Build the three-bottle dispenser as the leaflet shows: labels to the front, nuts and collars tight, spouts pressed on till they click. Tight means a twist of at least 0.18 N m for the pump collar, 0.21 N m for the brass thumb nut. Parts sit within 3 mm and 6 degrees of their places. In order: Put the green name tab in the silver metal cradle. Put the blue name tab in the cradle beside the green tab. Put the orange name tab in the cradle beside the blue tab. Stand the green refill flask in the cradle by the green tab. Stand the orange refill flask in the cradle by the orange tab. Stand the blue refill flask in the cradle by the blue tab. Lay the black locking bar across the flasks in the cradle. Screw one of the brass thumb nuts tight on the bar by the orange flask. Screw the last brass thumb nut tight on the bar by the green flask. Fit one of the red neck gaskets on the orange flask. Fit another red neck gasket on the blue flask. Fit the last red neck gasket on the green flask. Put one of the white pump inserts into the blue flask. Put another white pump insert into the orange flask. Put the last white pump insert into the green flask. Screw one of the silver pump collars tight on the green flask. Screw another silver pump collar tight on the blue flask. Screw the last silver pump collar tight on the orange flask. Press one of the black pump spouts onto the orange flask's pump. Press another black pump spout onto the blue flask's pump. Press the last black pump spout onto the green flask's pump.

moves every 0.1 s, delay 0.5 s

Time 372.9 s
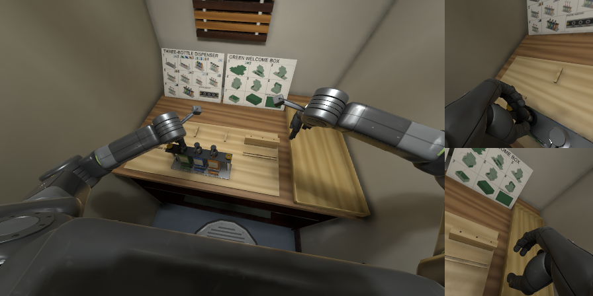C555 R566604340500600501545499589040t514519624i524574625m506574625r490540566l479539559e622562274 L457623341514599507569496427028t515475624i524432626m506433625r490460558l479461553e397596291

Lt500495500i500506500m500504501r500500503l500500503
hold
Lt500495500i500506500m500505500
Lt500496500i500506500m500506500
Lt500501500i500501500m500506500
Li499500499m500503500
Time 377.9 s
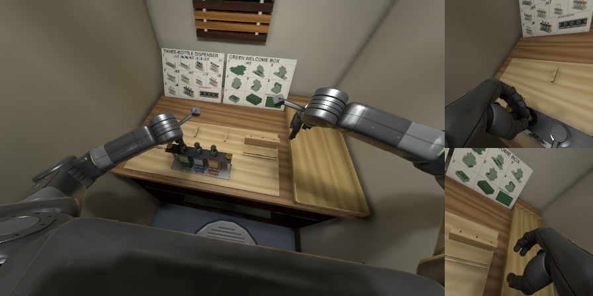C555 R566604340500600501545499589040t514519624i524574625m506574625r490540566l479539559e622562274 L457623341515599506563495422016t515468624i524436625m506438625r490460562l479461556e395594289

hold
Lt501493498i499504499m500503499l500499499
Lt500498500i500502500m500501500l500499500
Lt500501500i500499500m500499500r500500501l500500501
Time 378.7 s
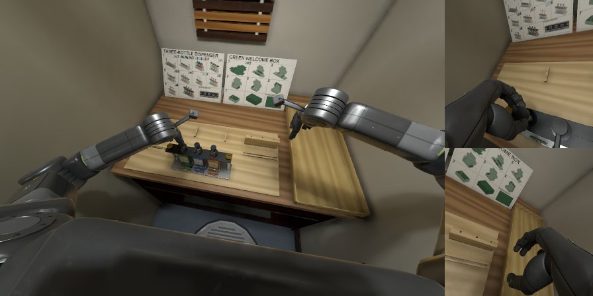C555 R566604340500600501545499589040t514519624i524574625m506574625r490540566l479539559e622562274 L457623342516599504551495414016t515468624i524436625m506438625r491459557l479459551e391592287

L500499499t500503500i500498500
Lt500502500m500497500r500500502l501501502
Lt501501500r500502503l500501504
Lr499501505l500501503
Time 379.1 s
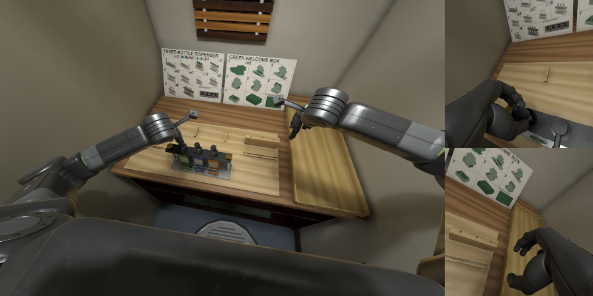C555 R566604340500600501545499589040t514519624i524574625m506574625r490540566l479539559e622562274 L457623342516599504551495414020t514470624i524434626m506436625r491459558l478460552e391592287

hold
Lt500501500r500499503l500500502
Lr500500502
Lr500500502
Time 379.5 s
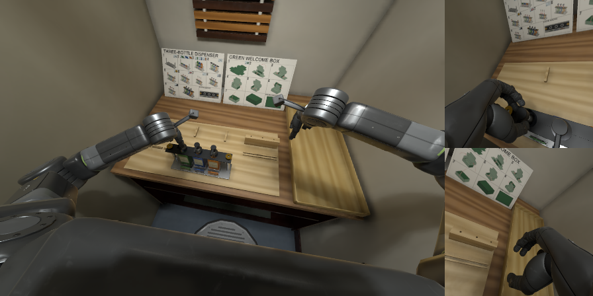C555 R566604340500600501545499589040t514519624i524574625m506574625r490540566l479539559e622562274 L457623342516599504551495414027t514473624i524431626m506432625r491460559l479460554e391592287

Ll501500502
L500496499r500499501
L500492499
L500488499
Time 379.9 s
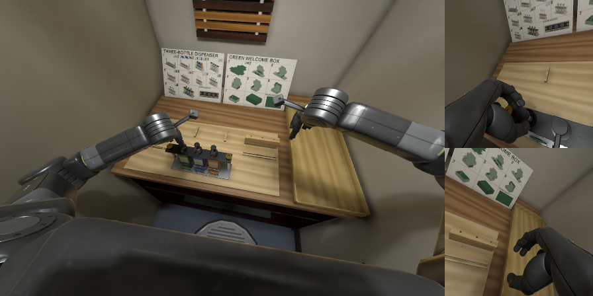C555 R566604340500600501545499589040t514519624i524574625m506574625r490540566l479539559e622562274 L457623342516599504551495414028t515474624i524431626m506432625r490461565l478461558e391592287

L500487500
L500489501501504502500t500495500i500506500m500505500
L501494500501511504500e494490502
L501498499501516506500t500495500i500506500m500505500
L501499499501518506500t500496500i500506500m500505500
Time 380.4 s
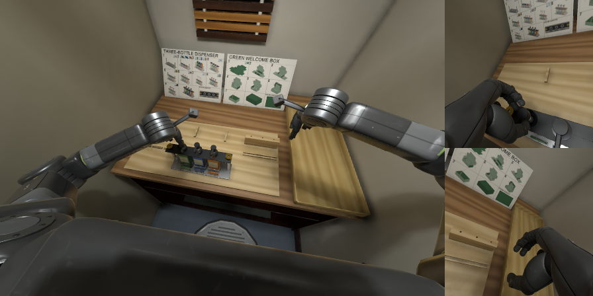C555 R566604340500600501545499589040t514519624i524574625m506574625r490540566l479539559e622562274 L457620341516599504551495414028t515475624i524431626m506432625r490460566l479461559e391591288

L501499500501519506500t500496500i500506500m500505500
L501499500500519505500t500496500i500506500m500505500
L501500500500518505500t500496500i500507500m500505500
L501500499499518505500t500496500i500507500m500505500
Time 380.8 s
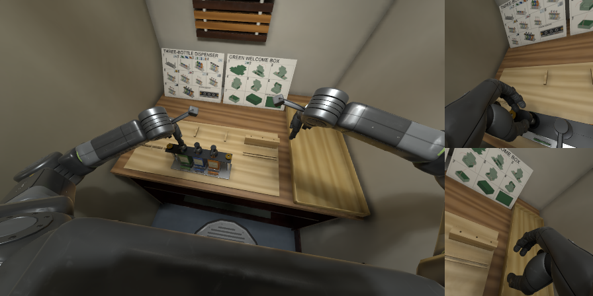C555 R566604340500600501545499589040t514519624i524574625m506574625r490540566l479539559e622562274 L457618342511599503540498408018t515470624i524437626m506436625r490460566l479461559e389588289

L501500499499514504500t500495500m500506500
L500499499500507502500t500495500m500505500
L500499499t500495500
L501499499500500500500t500498499i499501499m500502499
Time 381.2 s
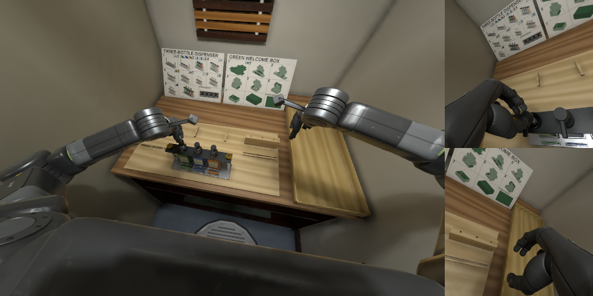C555 R566604340500600501545499589040t514519624i524574625m506574625r490540566l479539559e622562274 L457618342504600501514501401007t515465624i524445626m506443626r490460566l479461559e386585287

Lt500493497i499504498m500504498r500500499l500500499
Lt501486494i498507497m499507496r500500497l500500498
Lt501493498i499503499m500503499l501500497
L499502499t500497500i499502500m500501500r500500497
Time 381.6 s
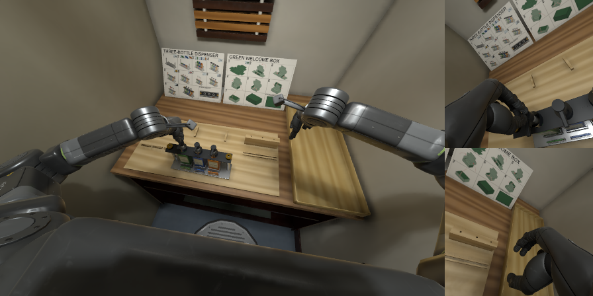C555 R566604340500600501545499589040t514519624i524574625m506574625r490540566l479539559e622562274 L457618342500600500501500400000t515460625i524449626m506449626r490460566l479461559e385583287

L499505499500498500500r500500497l500500498
L499506498500496500500m500502499l500499498
L500507498500495500500t501495499r500499499l500499499
L500509498t501490496i499505497m499505497
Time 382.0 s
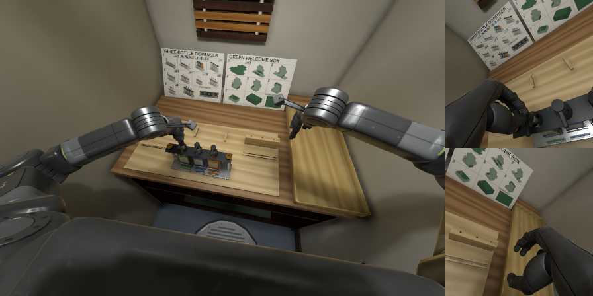C555 R566604340500600501545499589040t514519624i524574625m506574625r490540566l479539559e622562274 L457618342500600500501500400000t515458623i524450625m506450625r490460564l479461557e385583287

L500510498t502486495i498506497m499506497r500499499
Lt502484493i498507496m499507496r500499498l500500499
Lt503480491i497510496m499509495r500500497l500499498
Lr499499497
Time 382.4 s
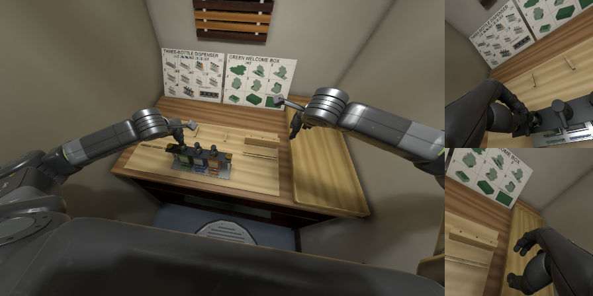C555 R566604340500600501545499589040t514519624i524574625m506574625r490540566l479539559e622562275 L457619342501600501506501400000t515459625i523450626m506450625r490460561l479460555e385584287

hold
L499509498r500499498l500499498
Lr500499498
L499509498
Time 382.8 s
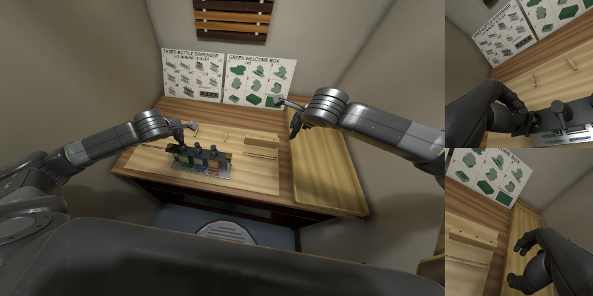C555 R566604340500600501545499589040t514519624i524574625m506574625r490540566l479539559e622562275 L457620342501600501507501400000t515456623i523450625m505451624r490459559l479459554e386585287

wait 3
L499500498
L498490499t503483493i498509496m501507496
L491475502t502494497i500500499m502499499r500501502l501501501
L481465503t501515501i502482502m501484501r500501504l501501503
L465472506t501527502i502472501m501470502r500502508l501503506
